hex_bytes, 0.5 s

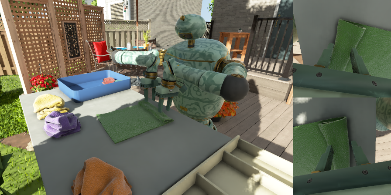R 22 383 879, -3 99 -13, 80 11 60, 43. L 90 383 754, -11 99 -3, -82 -11 -56, 40. Base. Camera 1232, 0 39 92, 100 -1 0

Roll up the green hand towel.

81F84594E88783584AACF8077C694D78A7F281CAB8800800800
